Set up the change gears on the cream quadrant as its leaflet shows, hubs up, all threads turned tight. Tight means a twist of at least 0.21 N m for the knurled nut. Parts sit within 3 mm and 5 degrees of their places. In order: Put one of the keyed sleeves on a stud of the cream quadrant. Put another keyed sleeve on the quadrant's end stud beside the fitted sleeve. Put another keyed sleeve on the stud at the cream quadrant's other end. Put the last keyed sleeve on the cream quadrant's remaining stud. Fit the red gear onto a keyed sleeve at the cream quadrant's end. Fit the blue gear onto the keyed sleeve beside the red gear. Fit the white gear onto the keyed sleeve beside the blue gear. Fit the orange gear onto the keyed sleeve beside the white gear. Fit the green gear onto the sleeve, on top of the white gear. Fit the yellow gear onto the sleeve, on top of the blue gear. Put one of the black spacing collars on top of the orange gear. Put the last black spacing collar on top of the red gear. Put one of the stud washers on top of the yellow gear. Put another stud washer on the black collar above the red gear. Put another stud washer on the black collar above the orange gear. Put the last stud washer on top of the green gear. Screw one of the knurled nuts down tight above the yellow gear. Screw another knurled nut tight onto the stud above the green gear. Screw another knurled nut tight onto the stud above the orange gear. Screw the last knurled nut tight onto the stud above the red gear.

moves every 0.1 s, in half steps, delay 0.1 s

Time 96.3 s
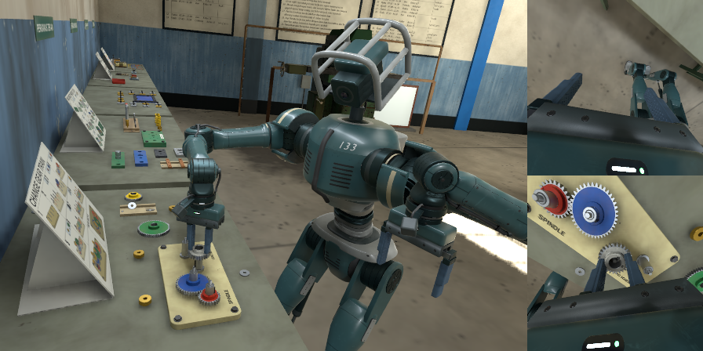C520 R470633463501600500403501525033e456580537 L578602406500600500439500579110e647576405

R500510500
R500508500
R500508500
R500510500
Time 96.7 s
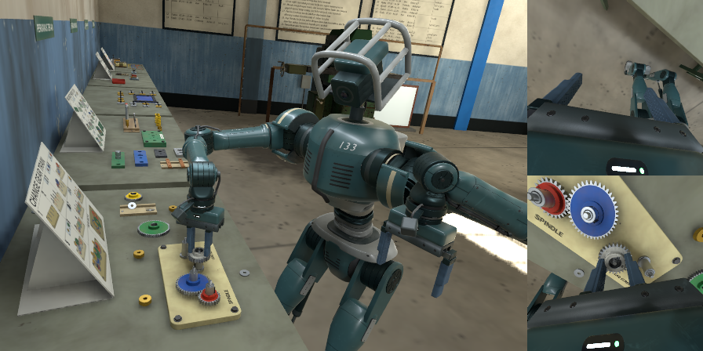C520 R470635463501600500403501525033e456581537 L578602406500600500439500579110e647576405

R500510500
R500508500
R500508500
R500508500
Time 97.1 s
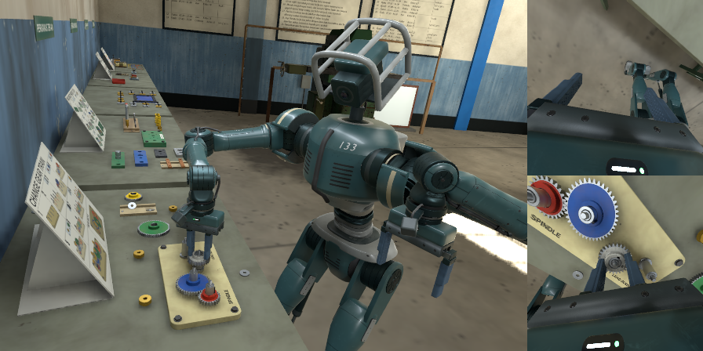C520 R470638463501600500403501525033e456582538 L578602406500600500439500579110e647576405

R500508500
R500510500
R500510500
R500508500
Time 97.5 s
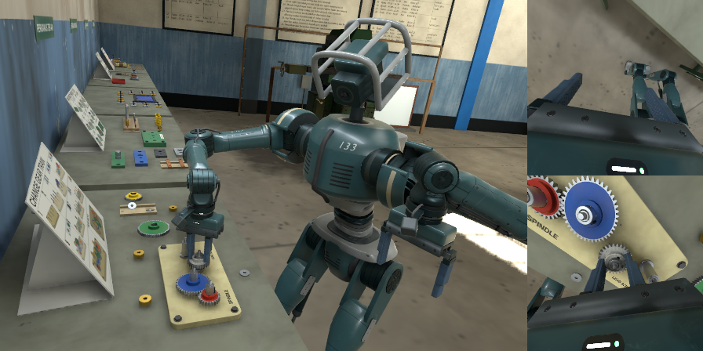C520 R470640463501600500403501525033e456583537 L578602406500600500439500579110e647576405

R500508500
R500510500
R500510500
R500508500
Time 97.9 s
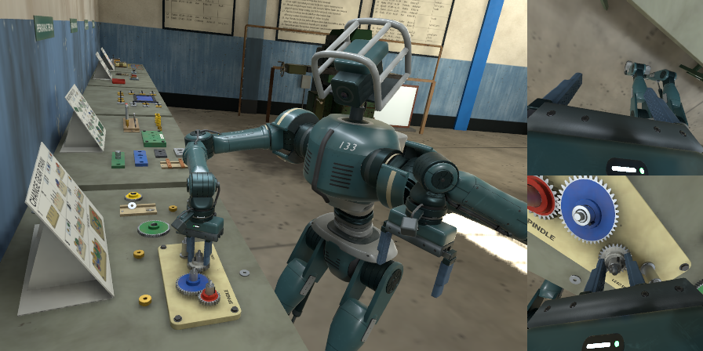C520 R470642463501600500403501525033e456584537 L578602406500600500439500579110e647576405

hold
hold
R500502500500500500511
hold
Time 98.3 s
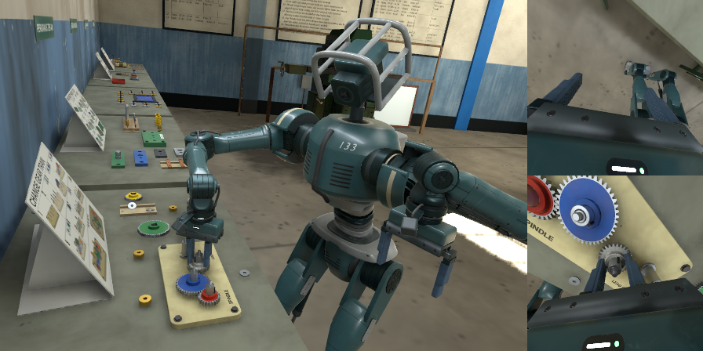C520 R470643463500600500403501525039e457585538 L578602406500600500439500579110e647576405

hold
hold
R500490500
R500470500
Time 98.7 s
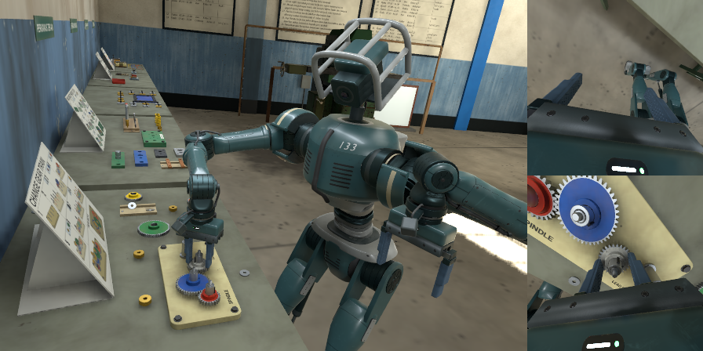C520 R470642463501600500403501525044e457585538 L578602406500600500439500579110e647576405

R500450500500500500508
R500438500
R497442521500498500500
R492456554500496500500
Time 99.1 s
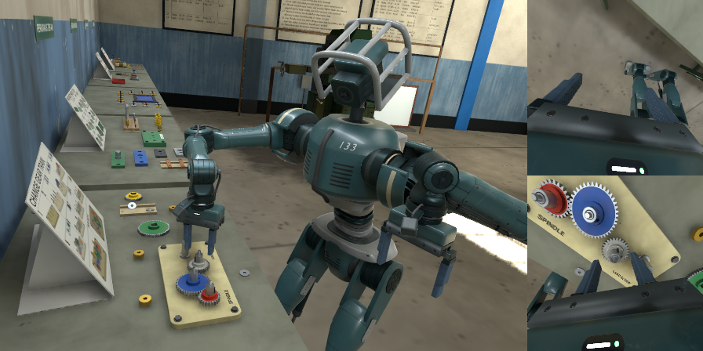C520 R470630464500600499403501525052e455579539 L578602405500600500439500579110e647576405

R489478581500494500500
R487498593500492500500
R486510600502492500500e494496602
R488512599502490500500
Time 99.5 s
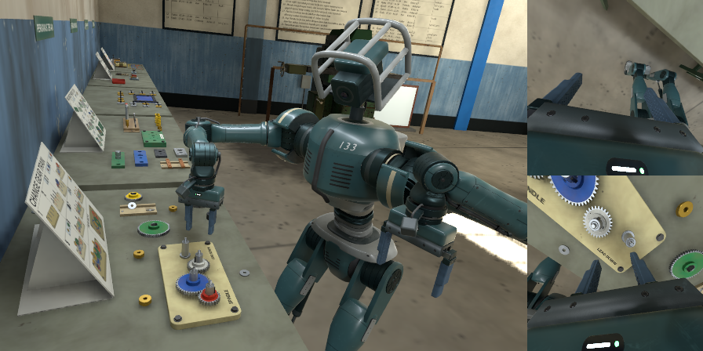C520 R467628481500600499402500520052e453578553 L578602406500600500439500579110e647576405

R488512599502490500500
R486514600500490498500
R486514600500490498500
R486512600502490500500
